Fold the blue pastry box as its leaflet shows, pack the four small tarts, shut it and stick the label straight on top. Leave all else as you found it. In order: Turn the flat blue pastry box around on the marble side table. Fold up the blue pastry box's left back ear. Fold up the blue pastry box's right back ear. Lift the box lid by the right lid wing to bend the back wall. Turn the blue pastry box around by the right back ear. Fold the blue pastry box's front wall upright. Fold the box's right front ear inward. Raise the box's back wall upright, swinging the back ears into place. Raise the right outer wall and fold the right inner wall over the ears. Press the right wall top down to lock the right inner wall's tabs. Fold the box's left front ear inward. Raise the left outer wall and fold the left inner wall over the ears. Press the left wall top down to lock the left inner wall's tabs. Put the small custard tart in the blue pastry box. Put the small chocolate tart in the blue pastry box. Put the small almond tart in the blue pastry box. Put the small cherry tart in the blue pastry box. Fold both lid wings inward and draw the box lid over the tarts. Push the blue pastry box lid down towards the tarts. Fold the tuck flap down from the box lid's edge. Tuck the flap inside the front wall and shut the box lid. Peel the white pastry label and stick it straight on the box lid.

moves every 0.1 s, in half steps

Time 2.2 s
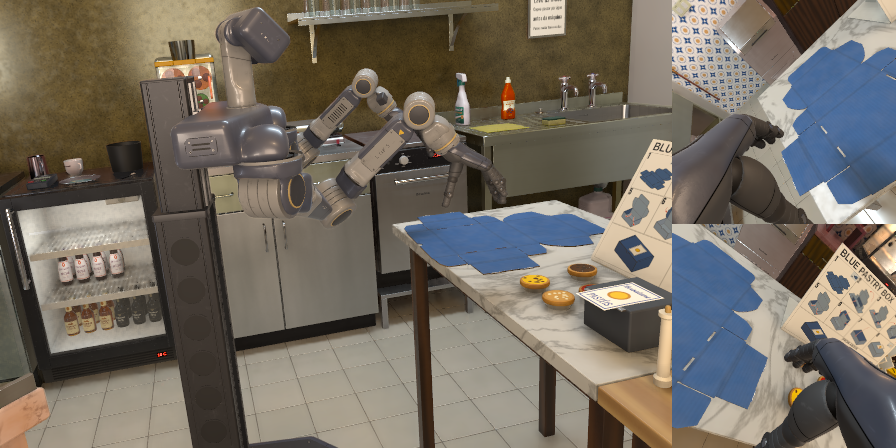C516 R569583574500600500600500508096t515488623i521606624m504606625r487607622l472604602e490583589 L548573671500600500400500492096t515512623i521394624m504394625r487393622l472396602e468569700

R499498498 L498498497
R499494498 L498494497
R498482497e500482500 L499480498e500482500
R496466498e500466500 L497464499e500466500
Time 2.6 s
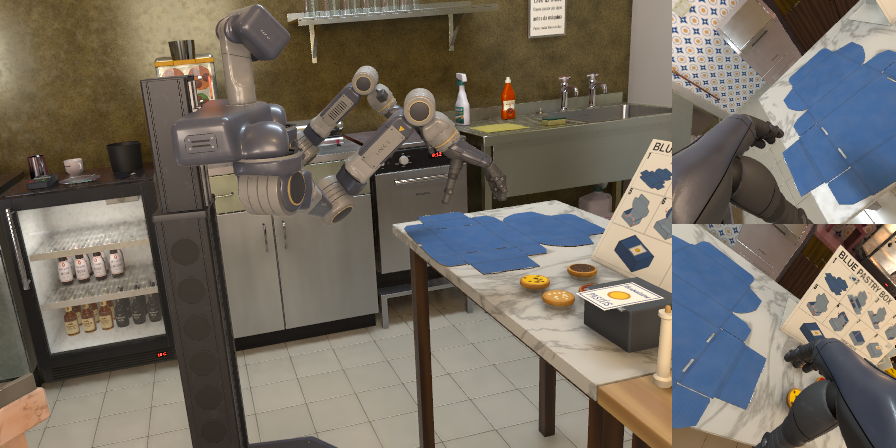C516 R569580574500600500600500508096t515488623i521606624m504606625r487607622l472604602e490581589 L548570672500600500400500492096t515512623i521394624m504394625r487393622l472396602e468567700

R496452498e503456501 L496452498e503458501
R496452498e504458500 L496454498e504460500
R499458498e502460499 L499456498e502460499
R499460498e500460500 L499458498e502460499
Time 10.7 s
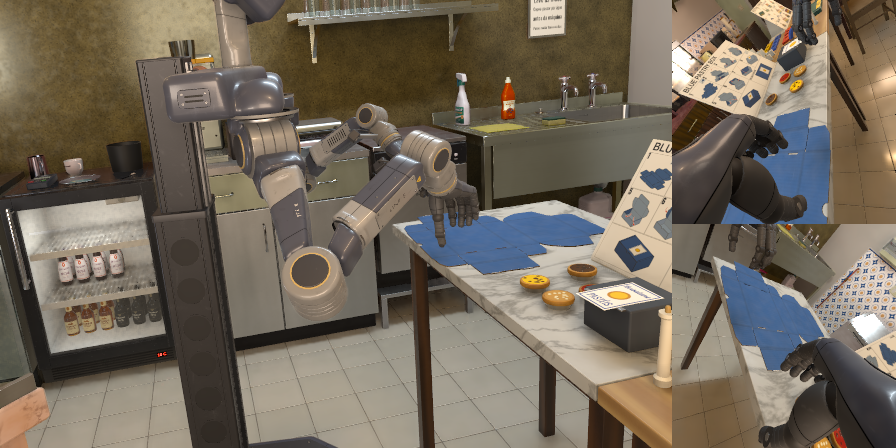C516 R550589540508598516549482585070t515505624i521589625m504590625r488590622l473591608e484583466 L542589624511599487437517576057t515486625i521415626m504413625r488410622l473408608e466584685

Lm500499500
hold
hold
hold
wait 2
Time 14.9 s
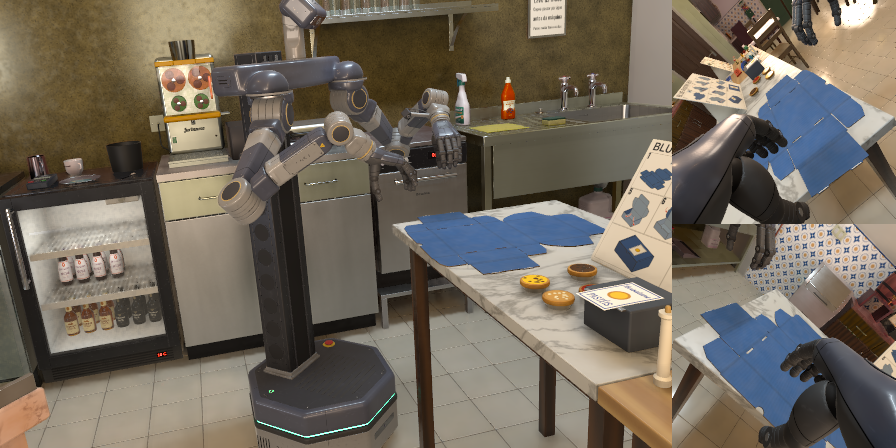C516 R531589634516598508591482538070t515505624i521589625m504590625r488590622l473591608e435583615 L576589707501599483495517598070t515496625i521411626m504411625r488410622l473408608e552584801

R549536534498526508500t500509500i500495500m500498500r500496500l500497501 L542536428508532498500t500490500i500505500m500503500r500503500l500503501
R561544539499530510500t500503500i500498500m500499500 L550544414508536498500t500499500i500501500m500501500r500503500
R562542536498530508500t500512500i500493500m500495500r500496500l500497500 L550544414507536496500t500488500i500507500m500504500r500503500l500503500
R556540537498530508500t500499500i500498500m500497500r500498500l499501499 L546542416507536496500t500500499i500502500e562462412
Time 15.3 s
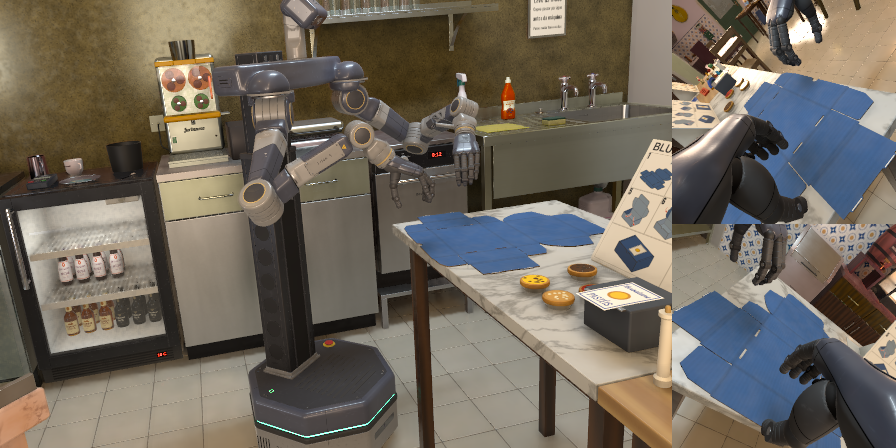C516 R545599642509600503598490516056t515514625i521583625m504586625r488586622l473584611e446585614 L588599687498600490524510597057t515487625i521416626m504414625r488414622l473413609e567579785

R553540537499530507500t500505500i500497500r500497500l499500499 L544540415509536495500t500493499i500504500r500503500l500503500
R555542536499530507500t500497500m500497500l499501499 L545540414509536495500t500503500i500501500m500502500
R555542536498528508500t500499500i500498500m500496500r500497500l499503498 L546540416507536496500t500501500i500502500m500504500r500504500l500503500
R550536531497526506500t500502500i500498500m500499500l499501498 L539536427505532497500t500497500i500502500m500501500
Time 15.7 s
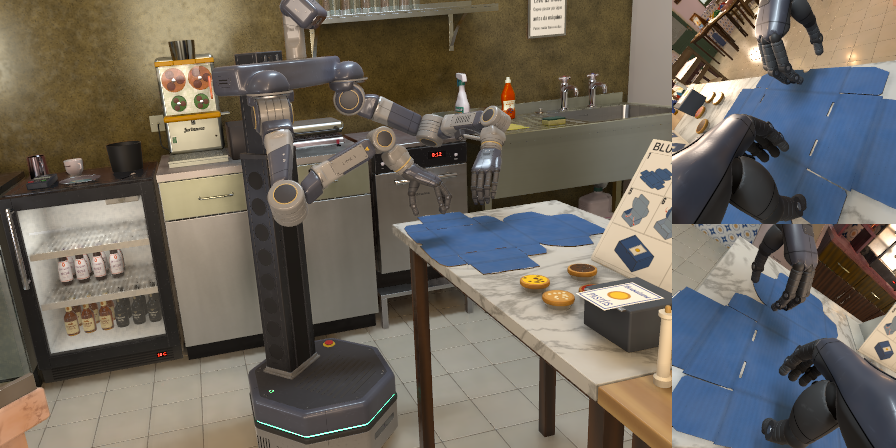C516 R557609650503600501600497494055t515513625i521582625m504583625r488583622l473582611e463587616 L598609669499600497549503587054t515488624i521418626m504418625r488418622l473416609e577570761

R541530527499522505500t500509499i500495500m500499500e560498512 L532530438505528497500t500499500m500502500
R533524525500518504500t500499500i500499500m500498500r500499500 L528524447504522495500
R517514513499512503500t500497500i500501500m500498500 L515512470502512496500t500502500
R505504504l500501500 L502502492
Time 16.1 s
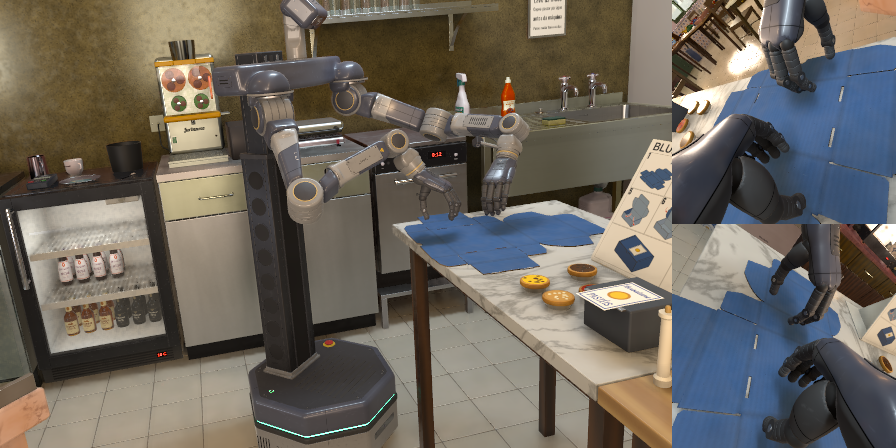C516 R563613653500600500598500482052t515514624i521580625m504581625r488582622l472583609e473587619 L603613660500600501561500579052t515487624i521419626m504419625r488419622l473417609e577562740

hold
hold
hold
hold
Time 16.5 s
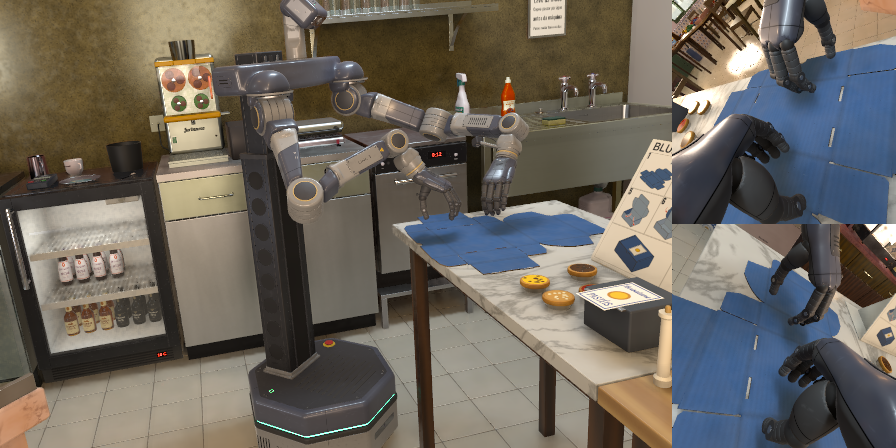C516 R563613654500600500598500482053t515513624i521581625m504581625r488581622l472584609e473587619 L603613660500600500561499580053t515487624i521419626m504419625r488419622l473417609e577562740

R498528501 L499530503
R498554504 L498556504
R497548502 L497546502
R498526501 L498522501
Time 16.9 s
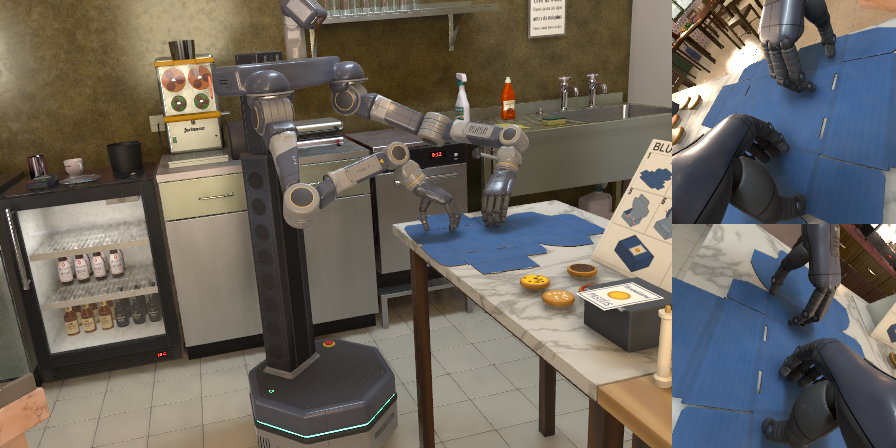C516 R563622654500600500598500483053t515513624i521581625m504581625r488581622l472584609e470591622 L603622660500600500561500580053t515487624i521419626m504419625r488419622l473417609e576566739

R498514501 L499514503
R498514501 L498514504
R498516501 L499514503
hold
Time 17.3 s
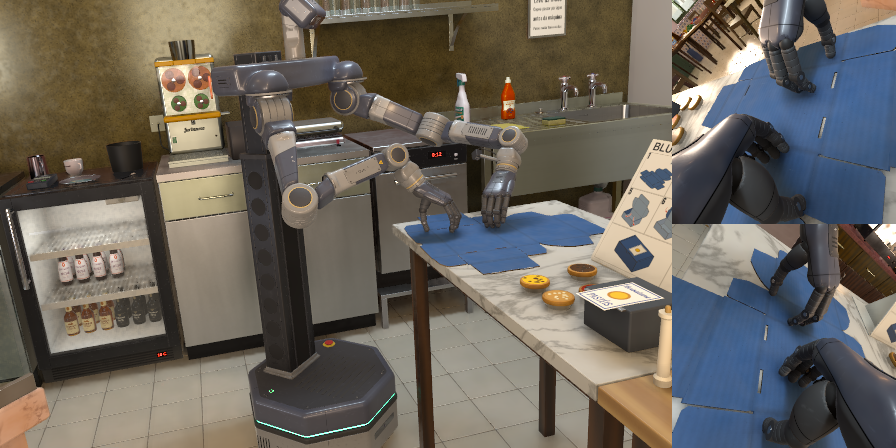C516 R563622654501600500598499483053t515513624i521581625m504581625r488581622l472584609e470591622 L603622660500600499561500580053t515488624i521420625m504420625r488419622l473417609e575566738

Rt500499500 Li501499500
L499514503
R496516500500498500500 L497514506
R486514496500484500500 L486512520502488499500m499499500e506520547
R477510492499470503500t500499501 L472510532503474501500i501498500
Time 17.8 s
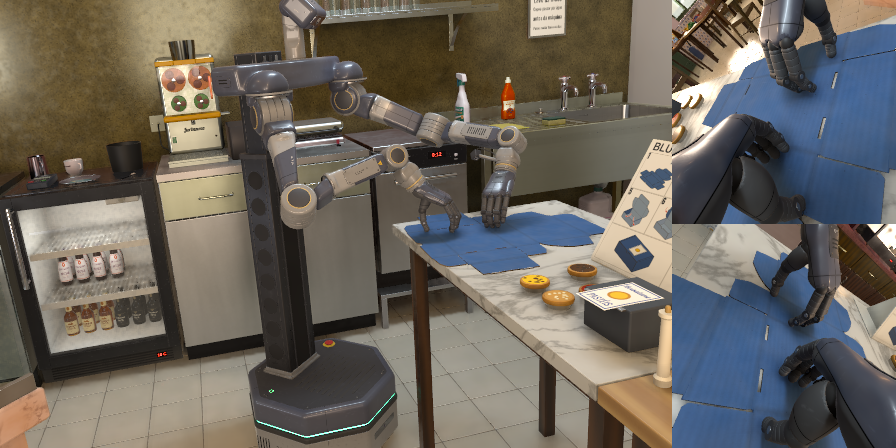C516 R563622653501600501599499488052t518515624i521581625m504582625r488581622l472584609e468591621 L603622661501600499557500582053t514487624i521419625m504419625r488419622l473417609e576567742

R470508487499462503500e462482473 L459508542501466502500
R465508483498456501500t496496501e457478469 L450508545503462501500m501499501
R467510478498454501500m500497501e461474472 L442508544503458501500t503500501
R470510476500452500500t495493500m500498500e469472474 L439508539501454502500t503500501i500501501m501500501
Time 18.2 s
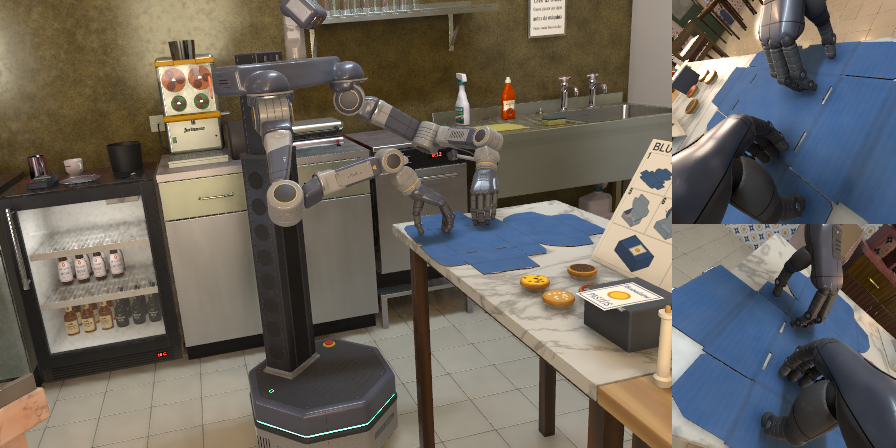C516 R557622651500600500598500519049t518517625i521581625m504582625r488581622l472584609e461586615 L593622670501600500532500595054t514487624i521417625m504418625r488419622l473417609e573577763

R475510473500452500500t494492500 L436510534501454502500i500502501
R479510471499452503500t494492500 L433510529501454502500
R484510468498452501500t494492500 L433510524502454503500t505501500i500501499
R488510467500452500500 L430510519502452503500t506502500m500502500
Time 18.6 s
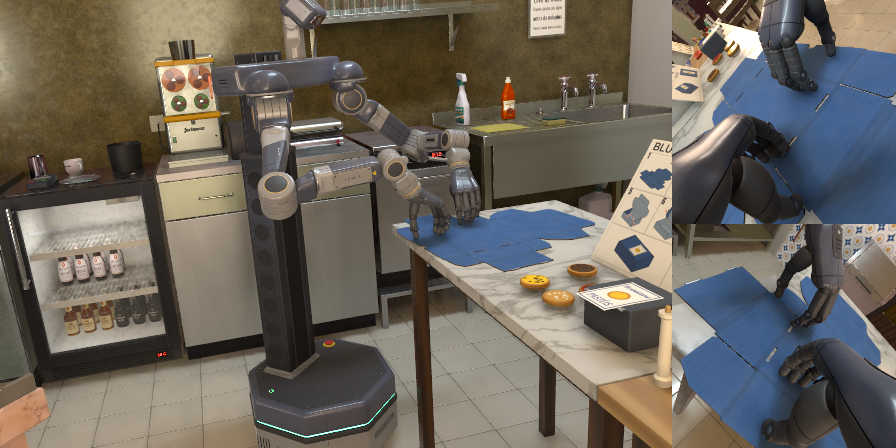C516 R553622645500600500585500552054t515512625i521581625m504580625r488581622l472584609e458580610 L581622676501600499497501600052t511486624i521419626m504418626r488419622l473417609e565585776

R491510468500452500500 L427510514501450502500t507502500
R496510468500450500500t498498500 L426510508501450502500t508502500
R501510469500450500500t501505500i500498500m500499500 L428510502502448503500e458542483
R505510472500452500500t502510500i500495500m500498500 L428510495502446503500t509502500m500502500e458542466
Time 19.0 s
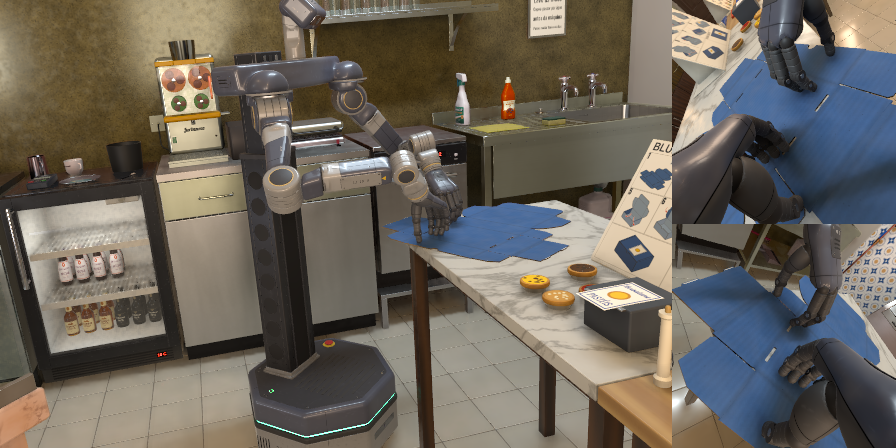C516 R552622640500600501564500577055t514510624i521581625m504580625r488581622l472584609e463576608 L568622677501600500465501594053t512487624i521419625m504418625r488419622l473417609e555594776

R506510478499462498500t501513499i500494500 L440508492501456502500t510501501e463536463
R503510489499480498500t501511499i499495500 L465508495499476503500
Rt500507499i499498500 Lt511498501
Rt500502500i499499500m500501500 Lt512498501m500499501
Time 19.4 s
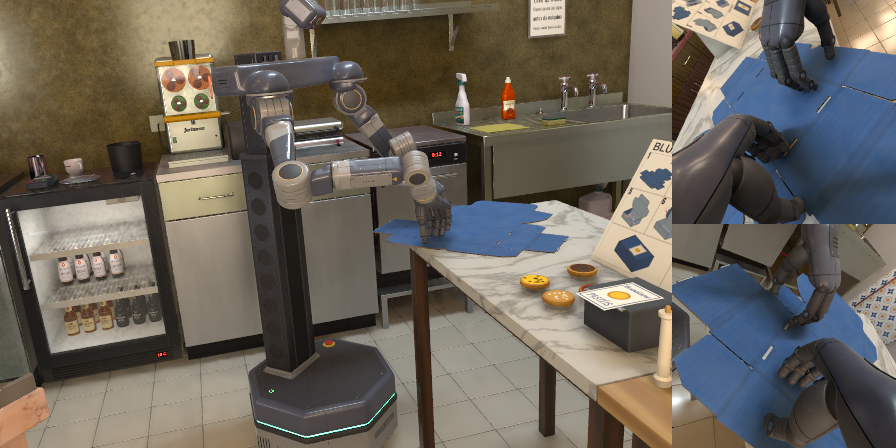C516 R553622637501600500546499589045t515518624i521578625m504578625r488581622l472584609e468574608 L560622677501600500443501582054t511489624i521419625m504421625r488419622l473417609e551599772

Rt500499500i499500500m500502500 Lt513498500
R499498498t500498500i500501500 L493498499t514497500m500499501
R499476498t500497500 L492474498
R497458502500510500500t500495500i500503500m500501500 L507458505500510500500t506498500m500498500
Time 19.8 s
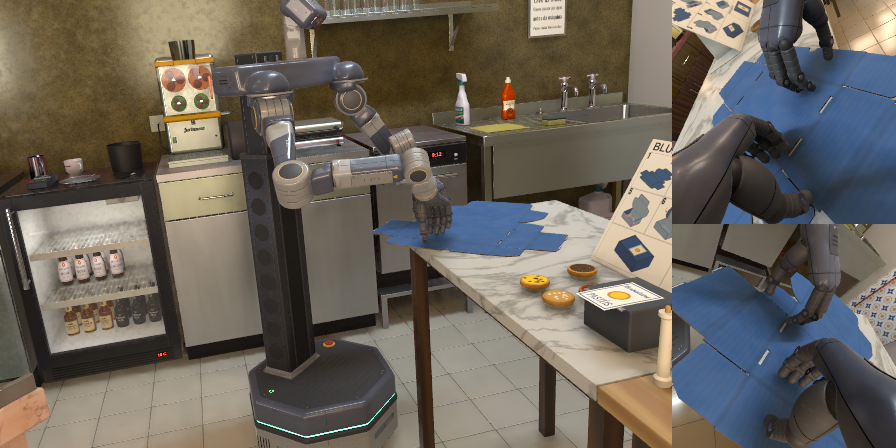C516 R553619636500600500547500588048t515516624i521579625m504580625r488581622l472584609e468573607 L559619676500600500444500583052t524487624i521419625m504419626r488419622l473417609e552598771

R490462503500532500500e468490488 L530464524500538500500t494500500m500499499
R488476507500550500500e454498492 L544478533500558500500t491501500
R491486512500554500500 L544486528500564500500
R496492516500554500500 L540492518500564500500
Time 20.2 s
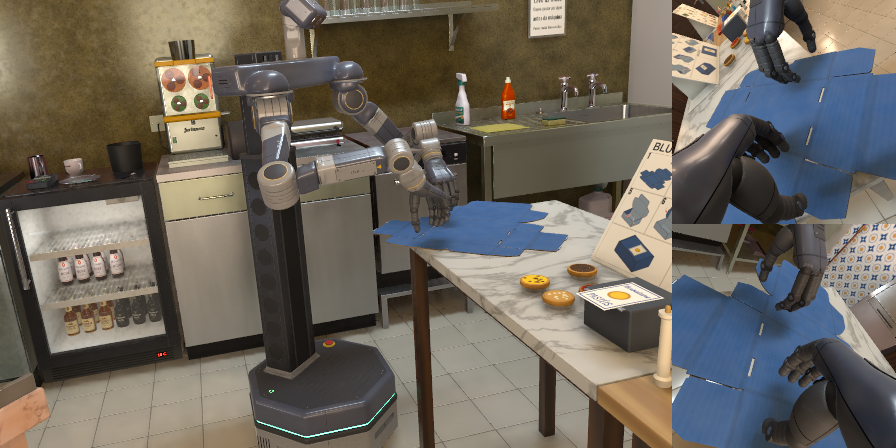C516 R552614638500600500575500566053t515513624i521580625m504580625r488581622l472584609e460573606 L568614682500600501483499599053t516487624i521419625m504419625r488419622l473417609e559590779

R498496517500554500500 L535496510500564500500
R500502521500554500500 L531500501498564501500t499500500
R501508527500554500500 L524506493498564501500
R505518529500550500500 L516516488500560500500
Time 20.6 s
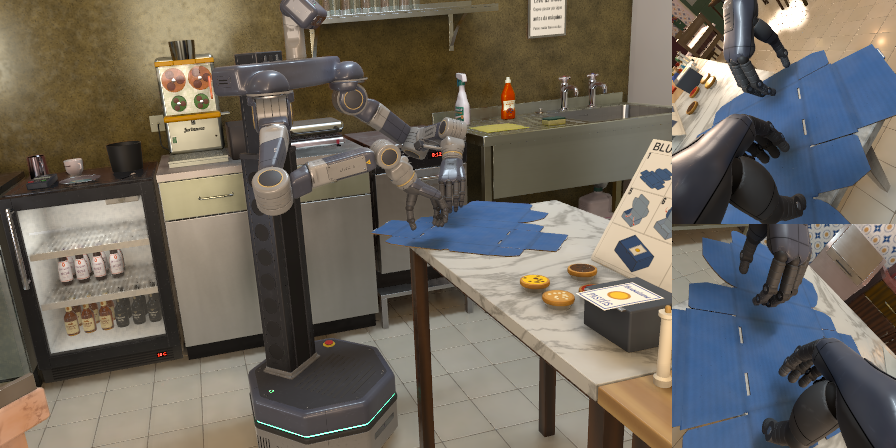C516 R552615643500600500595500531053t515513624i521581625m504580625r488581622l472584609e455577608 L575615681500600500531499595053t515487624i521419625m504419625r488419622l473417609e567582779

R506530527500542500500e508528518 L510530485500552500500
R505534520500530500500e505526518 L506534487498536501500
R501524511500514500500e502518512 L501526495500518500500
R498516504e499508507 L498516501
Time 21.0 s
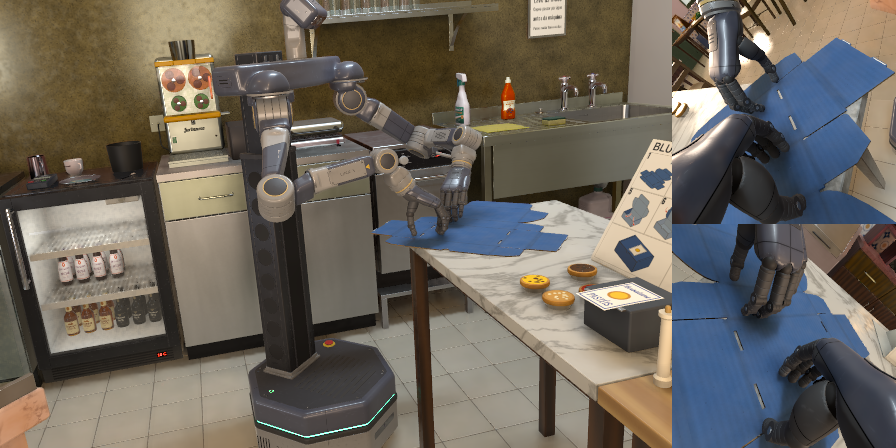C516 R553622646500600500599500513053t515513624i521581625m504580625r488581622l472584609e456582611 L576622679500600501552500586053t515487624i521419625m504419625r488419622l473417609e570580772

R498514501e498504504 L497514502499500498500
R498510501e499504503 L498510501
Re500504500 L498508501
Rt500500501m500501501
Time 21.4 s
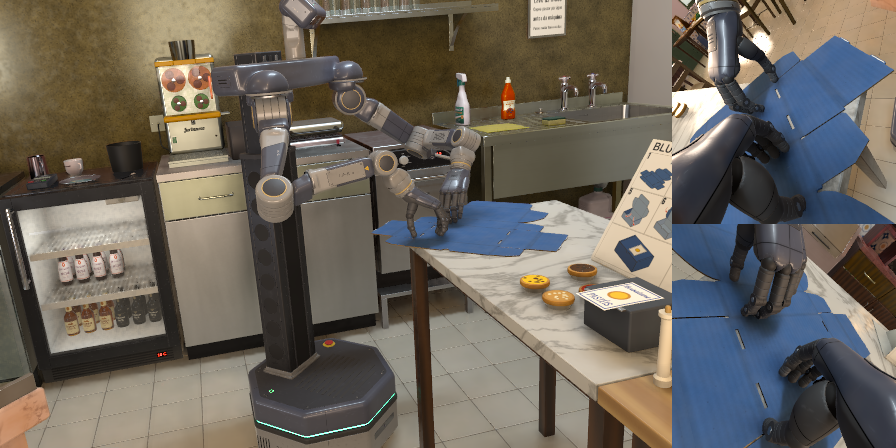C516 R553622646501600500599499513052t515513624i521580625m504580625r488581622l472584609e456583612 L576622679501600500551500586053t515488624i521420625m504419625r488419622l473417609e569581772

Li499499501m500500501
hold
R498510492500490500500 L488508502500490500500
R495510480500466500500 L461510504502468499500t501499500
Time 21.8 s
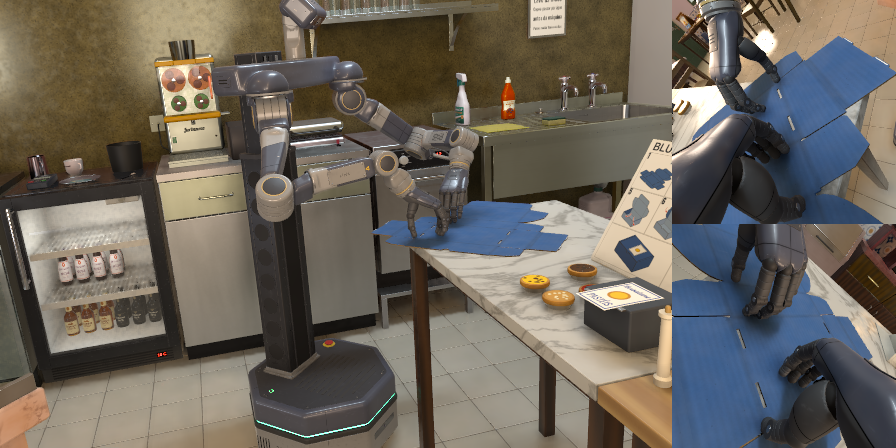C516 R553622646500600500598500519052t518513625i521581625m504580625r488581622l472584609e456582611 L575622679501600499546500589052t514488624i520422625m504420625r488419622l473417609e568582773

R496510465498450501500m499502500 L435510503503452501500e465530536
R500510459498444501500 L425510497503448501500
R506510458500444500500t493498500 L424510488501446502500i501497500
R510510462500444500500t492497500m500502501 L427510482501444502500t503499501i501496500
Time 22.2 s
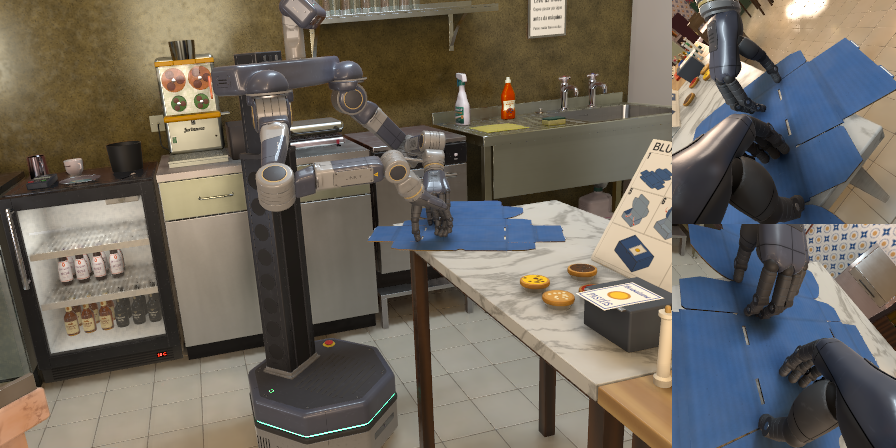C516 R554622638500600500582500557051t520515625i521581625m503581625r488581622l472584609e458574607 L560622678501600500507500600052t513487624i520421626m504420625r488419622l473417609e561589779

R517510465500442500500t491497500 L429510476501442502500t504499501
R522510469499442498500t490496500 L432508470501440502500
R519508477499452498500t489496499 L446508471499452503500t506499501i501495500
R511508487502474499500t489496499 L472508484498476501500t506500500
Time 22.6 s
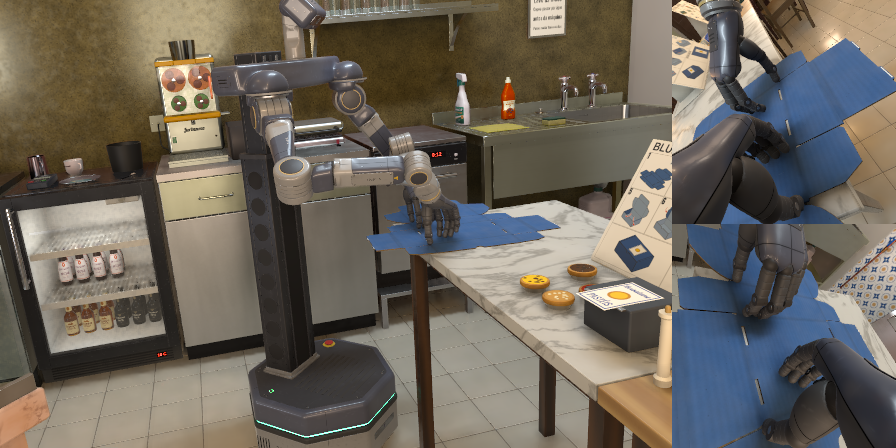C516 R558622634500600500557500582054t513512624i521581625m504580625r488581622l472584609e469571607 L549622673500600500470500596053t512487625i521419625m504420625r488419622l473417609e552598771

hold
Rt496499500m500503501 Lt508499500
Lt507499500m500498501
R498498497t498500500 L494498501501498502500t504499500i501500500
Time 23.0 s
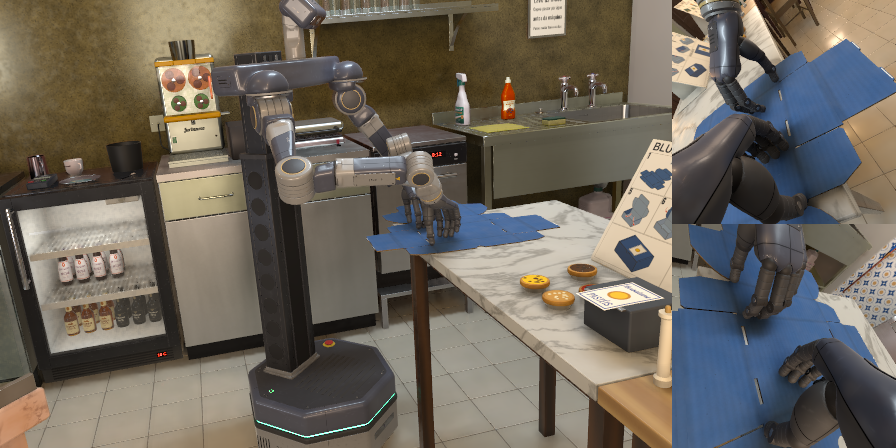C516 R558622633500600501556500583054t511511624i521581625m504580625r488581622l472584609e470571607 L549622672501600500469501595054t517487624i521416625m504419625r488419622l473417609e551599770

R498476497t499500500 L495474499t503499500i500501500
R499458498499512498500t503501500e490478487 L513460506500506500500t498500500i500502500
R497458499499538498500t505502500m500499499 L548468523500518500500t496500500i499502500m500501499
R495472503500556500500m500498499 L575482535500526500500
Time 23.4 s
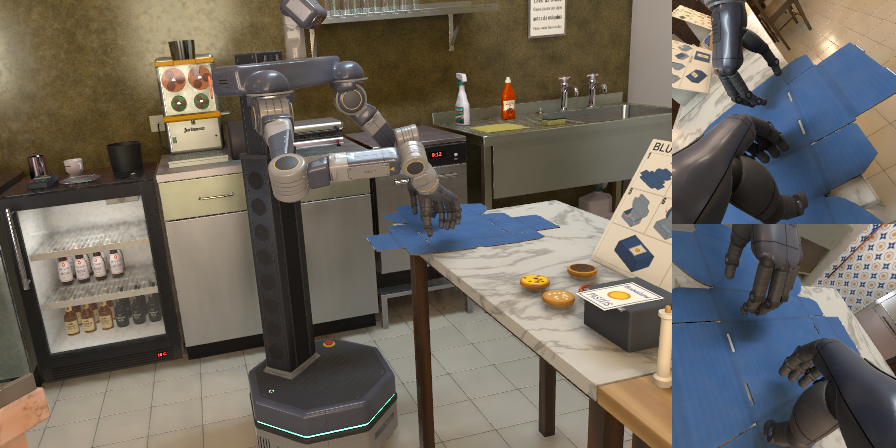C516 R558615632500600500570500571054t513512624i521581625m504582625r488581622l472584609e466568604 L555616675500600501478499597053t516487624i521418625m504419626r488419622l473417609e555596771

R498486504500562500500 L585486539500528500500t498501500
R498498501500564500500e468498495 L587490531500532500500i500501500
R498504501500562500500 L588494512500538500500
R499514503500558500500 L589496498500542500500
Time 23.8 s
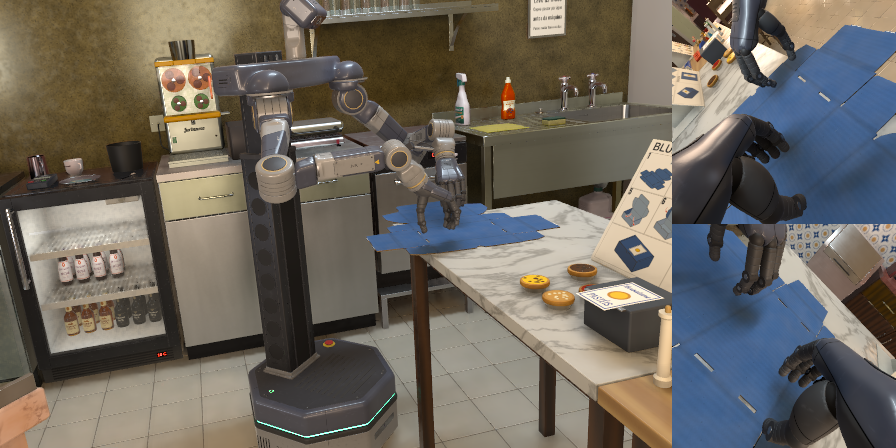C516 R558615633500600499595500531053t515513624i521581625m504581625r488581622l472584609e459568604 L575614680500600501504499600053t515487624i521419625m504419625r488419622l473417609e562587778

R499532503502550499500 L589498491500546500500
R499534503502536499500 L583500480498548501500
R498518501500518500500 L569506459498546501500
R498504501 L552518445499542498500
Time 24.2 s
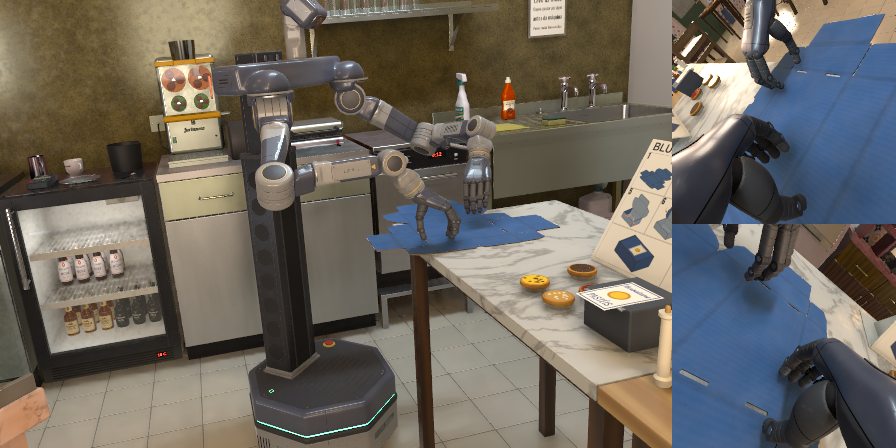C516 R558620633500600500600500509053t515513624i521581625m504581625r488581622l472584609e457573606 L592615673499600500538500592053t515487624i521419625m504419625r488419622l473417609e572577767

L539532443499536498500
R498502501 L526534457499526498500
R498508501 L510524481499512498500
R497512502 L502516499
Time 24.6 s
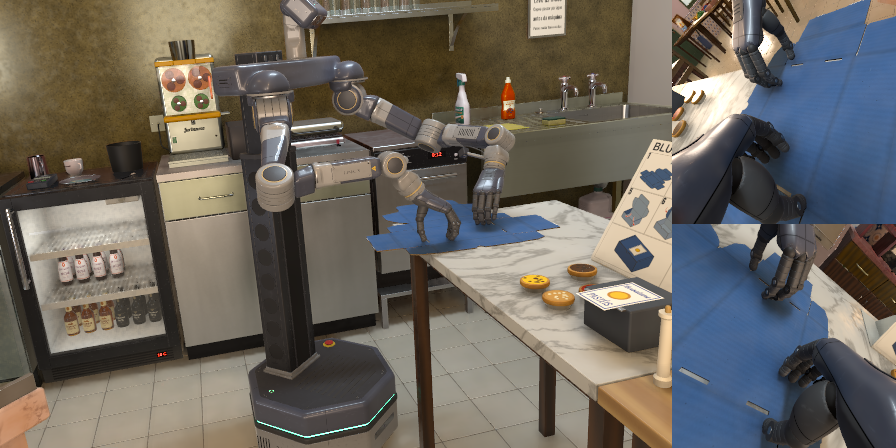C516 R558622633500600500600500510053t515513624i521581625m504581625r488581622l472584609e457574606 L597621665500600500553500585053t515487624i521419625m504419625r488419622l473417609e575573752

R497512502 L499514505
R498508501 L498512504e502498499
hold
hold
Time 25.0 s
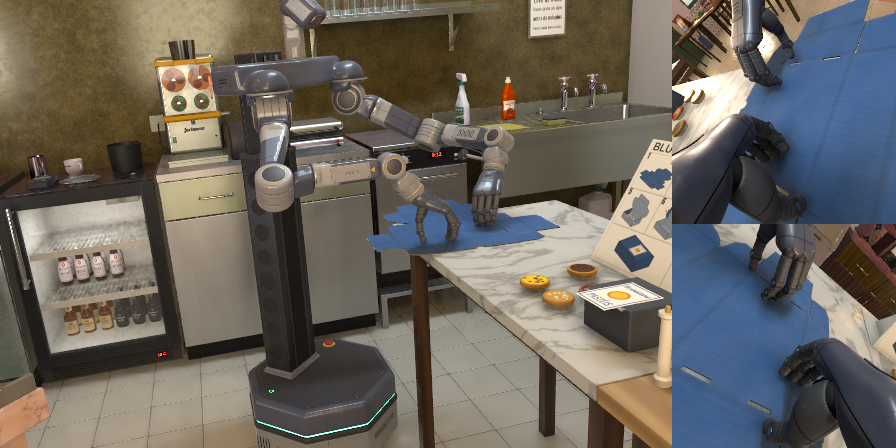C516 R558622633501600500600499510053t514513624i521581625m504581625r488581622l472584609e457574607 L597622665500600499552500585053t515488624i521420625m504419625r488419622l473417609e575572752

R512510493501476502500 L483510526502476499500t500499500
R524510486499450503500 L463510549502452499500
R533510486498442501500t499501501m500501501 L452510557501442502500
R539510487499442498500i500505501 L446510551501440502500t501500500
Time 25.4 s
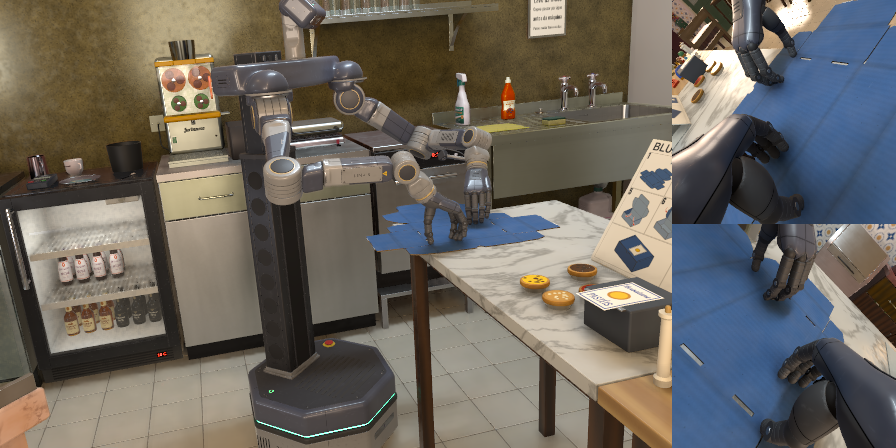C516 R563622631500600500590500543053t518510625i521577625m504579625r488581622l472584609e463570605 L589622674501600499520500598053t512486624i521418625m504419625r488419622l473417609e570581767

R542510492500440500500i500506501m500502501 L442510544503440501500
R545510498500440500500t496504500i500505501m500503501 L438510537503442501500t504501500i501502500e447546556
R545510507499440498500t496504500i500506501 L435510532501442502500i501503500
R542510513499444498500t496505499e590482529 L440510527501444502500
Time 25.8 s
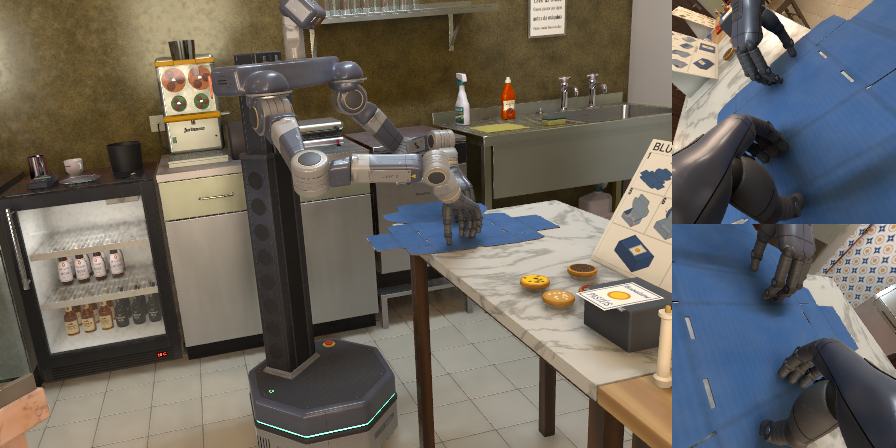C516 R572622630500600500563500577054t516511625i521579626m504580625r488581622l472584609e480568608 L577622681501600499476501597052t513485624i521418625m504419625r488419622l473417609e558591780

R527510515500464500500t496505499m499503501 L462508517501464502500t504502501
Ri499506500 L483508507i500503500
Lt505504501
Ri499508500 Li500502500
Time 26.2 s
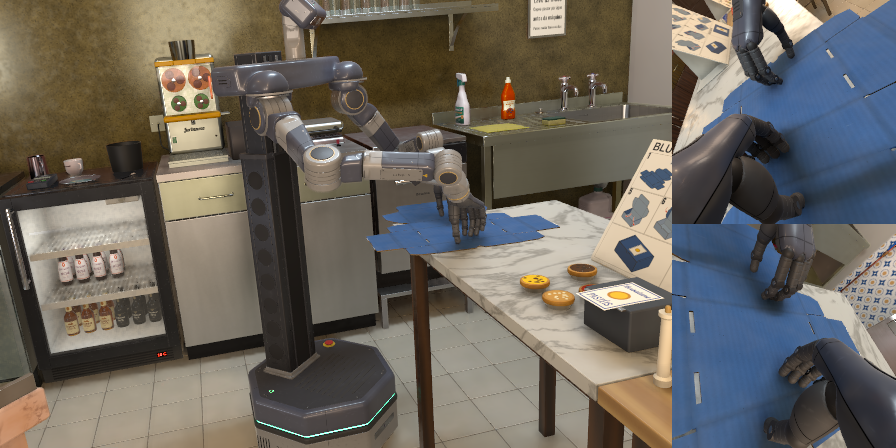C516 R575622631500600501555499584052t513514624i521582626m504580625r488581622l472584609e487566611 L574622683501600500466500594051t515486624i521419625m504419625r488419622l473417609e553595781

Rt500501500m500503501 Lt504504501
Rm500504501 Lt504504501
Ri501502499
R500500500500500500500t501501500i501501499 L500500500t503503500
Ri501498499 Lt502503500
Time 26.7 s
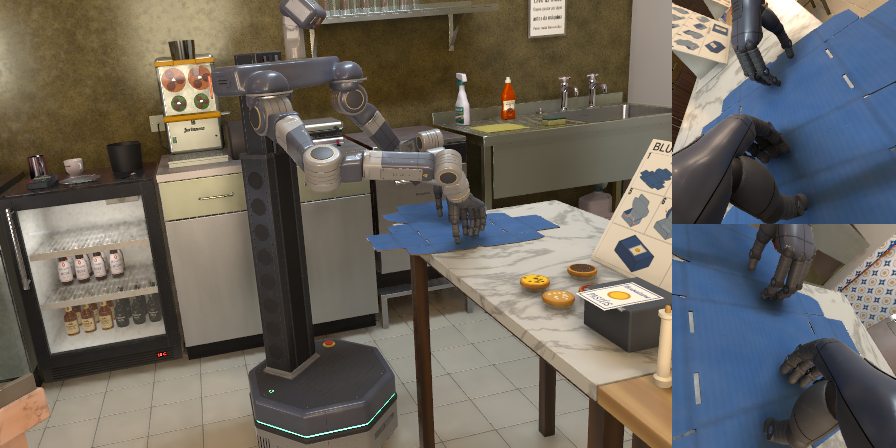C516 R575622631500600501555499584054t514514624i521585625m504580625r488581622l472584609e487566611 L574622683500600501466500594054t518489625i521421625m504419625r488419622l473417609e554595780

Rt501499500i500496500m500504500 Lt499501500i500499500
R498500504 Lt497498499
L499500503
R499502503t501499500 L499502503t498497500i500501500m500501500
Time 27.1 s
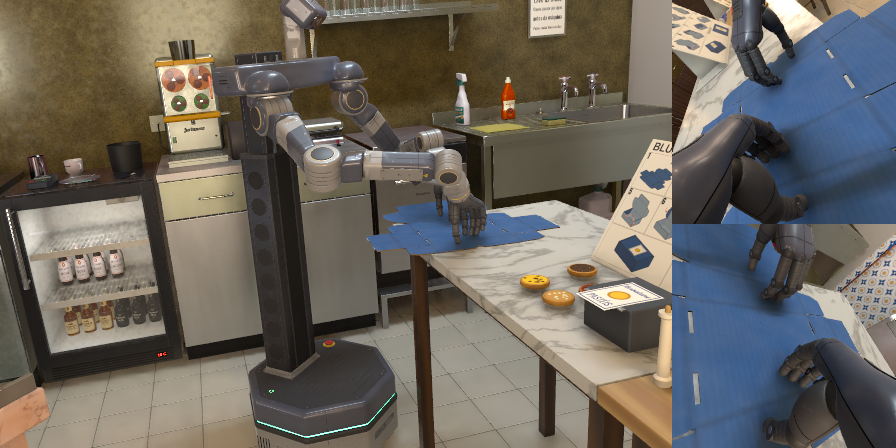C516 R575622632500600501555499584054t514514624i521581625m504583625r488581622l472584609e487566611 L574622683500600500466500594053t516488624i521420625m504419625r488419622l473417609e553595781

R499508507t501499500 L499508505t499499500i500499500m500500501
R499510507498498501500m500500501 L497510506m500500501
R499510505t501500501 Lm500501500
Rm501500501 Lm500501500
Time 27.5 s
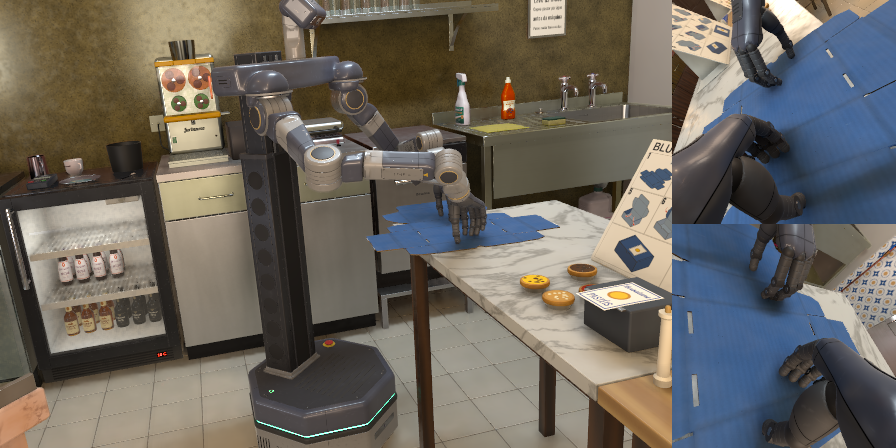C516 R575622632500600500554500584055t514512624i521581625m504582625r488581622l472584609e488566611 L574622683501600499466501594052t515486624i521420625m504418626r488419622l473417609e553595781

L499510503t499502500
Rt501501500
R497498502 L499498503
R497474502t501502500m500500501 L499474503t499503501m501502500
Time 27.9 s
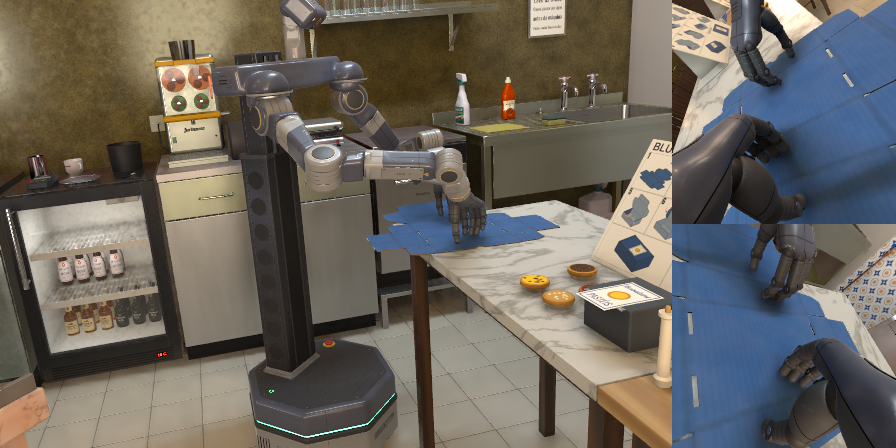C516 R575622632500600500554500584054t515512625i521581625m504582626r488581622l472584609e488566611 L574622683500600500466500594053t515487624i521419625m504419625r488419622l473417609e553595781

R480458486500514500500 L518460508500510500500t500501500
R447460459500540500500m500499500e417494460 L553466516500528500500
R428476451500556500500m500499499e389500459 L574480513500542500500t500499500m500499500
R435488463500562500500e395502473 L578486499500550500500
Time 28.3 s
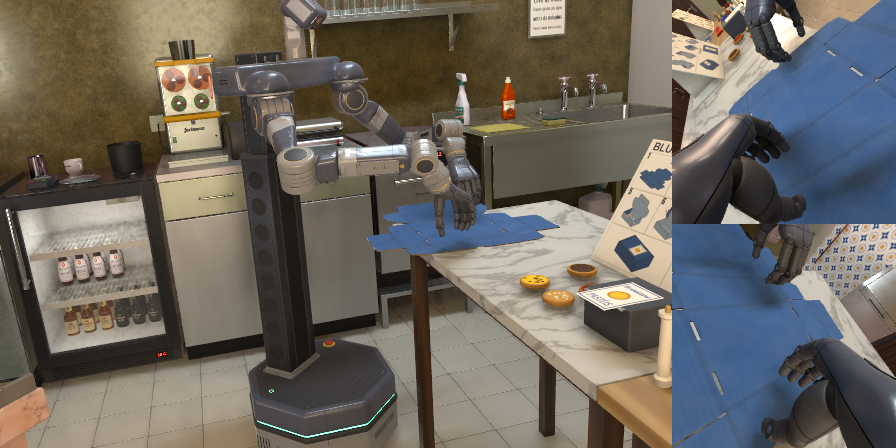C516 R564615624500600499578501563053t516513625i521581625m504581625r488581622l472584609e472564604 L586615685500600501489499599053t515488624i521419625m505419625r488419622l473417609e561587782

R447498480500564500500t499500500 L575490482500554500500
R456504491500564500500 L570494469498556501500
R465516504500560500500 L556500452497554499500
R475534517502552499500 L540508436499550498500
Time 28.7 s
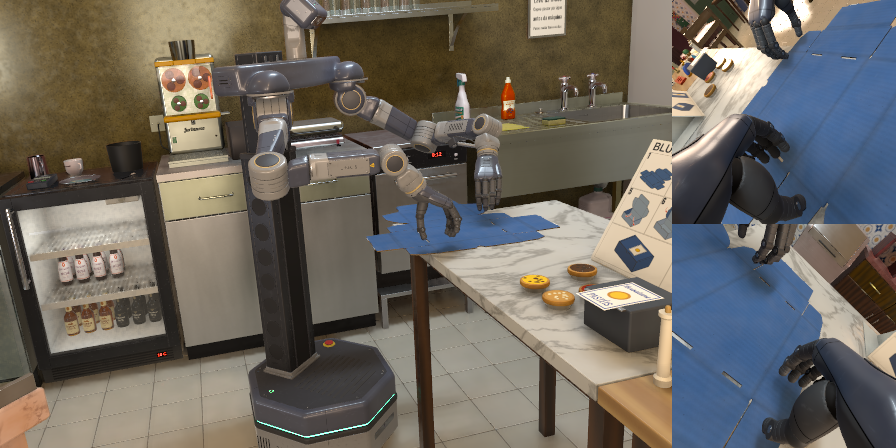C516 R556617623500600499598500521053t515513625i521581625m504581625r488581622l472584609e455566602 L601615677500600500530500595053t515488625i521419625m505419625r488419622l473417609e573576770

R487532517502536499500 L525518431499544498500
R495516507 L515532434499538498500
R498506504 L510534453499526498500
R499508503e504498500 L503524482
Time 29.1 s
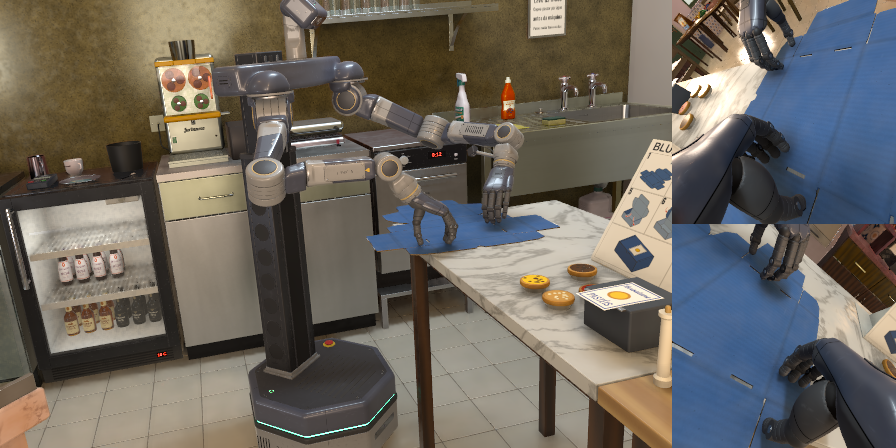C516 R555621624500600500600500510053t515513625i521581625m504581625r488581622l472584609e452569604 L604621664500600500553500585053t515487625i521419625m505419625r488419622l473417609e576569748

R499512503e504498500 L500516500
R498512504 L499514505
R497510502 L499510505
R498510501 L499510503t501500500
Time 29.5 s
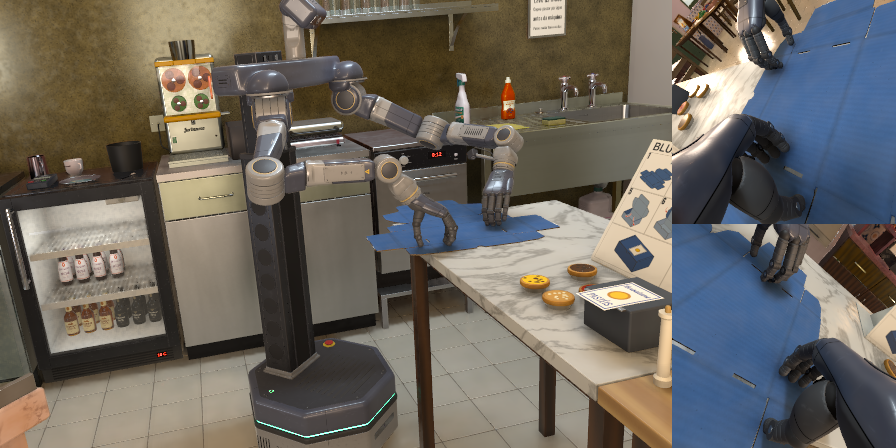C516 R554622625501600500599499510053t514514625i521581625m504581625r488581622l472584609e452569604 L604622664501600499553500585053t514487624i521419625m504419625r488419622l473417609e576569747

Rt502499499
Rt502499500 Lm499500500
hold
R500510500501498502500 L499508507501496502500i499499500
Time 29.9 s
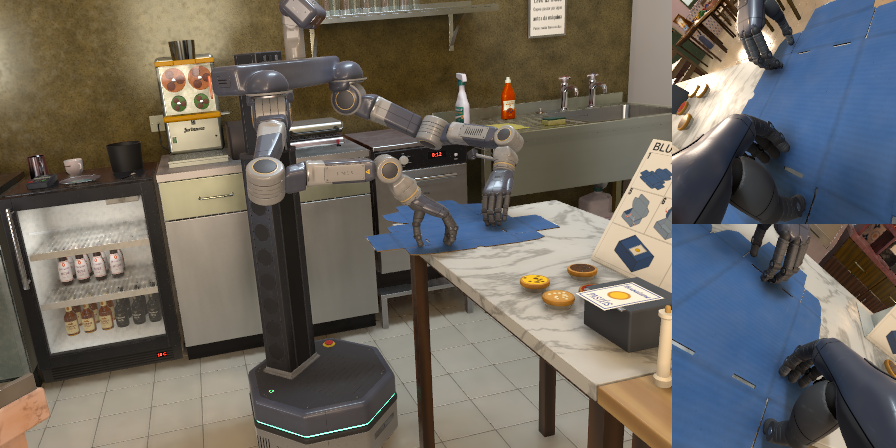C516 R555622625500600500599500510053t514513624i521581625m504581625r488581622l472584609e453569604 L604622664501600499552500585053t514488624i522420625m504419625r488419622l473417609e576569746

R514510492501482502500t503500501i500500501 L488510528503480501500
R531510485498462501500t502500500 L475510549502462499500t503500500e490542595
R541510483498454501500m499502501 L466510558500454500500t502500500
R545510486500454500500t498503500i499506501 L461510557501454502500
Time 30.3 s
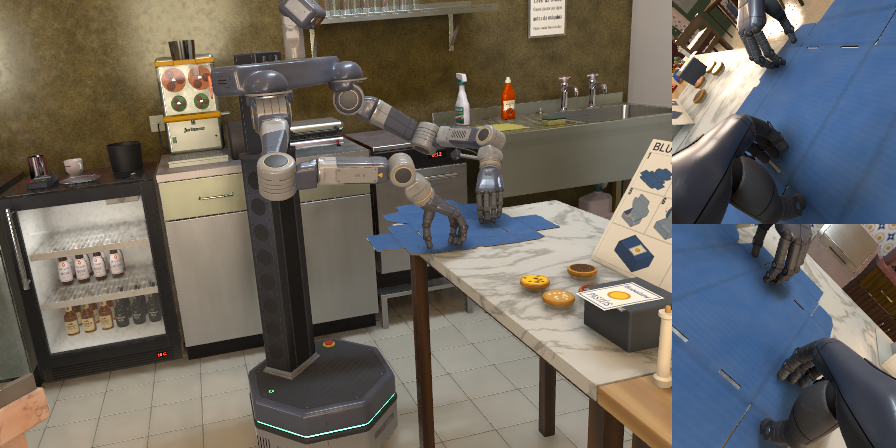C516 R561622622500600500593500537050t517512624i521575625m504580625r488581622l472584609e460567603 L599622673502600499527500596054t513487624i520417625m503418625r488419622l473417609e573576763

R548510491500452500500i499509501 L455510551501454502500i501503500m501501500
R549510497498452501500t498501500i499509500m500502501 L451510547501452502500
R549510502498452501500i500508500m500502501 L447510544502452503500t505500501i501503501
R551510508498452501500i500508500 L445510541502452503500t507499501e447540553
